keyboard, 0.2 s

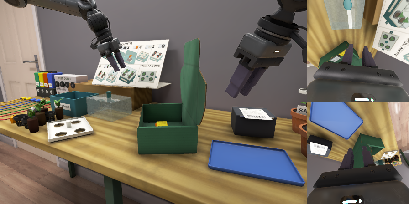R 197 78 421, -23 88 40, -87 0 -50, 30. L -158 47 866, 38 92 13, 59 -34 73, 30. Base. Camera 294, 0 24 97, 100 2 0

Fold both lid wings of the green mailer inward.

L> d29 r6 s4 k3 e6 j5
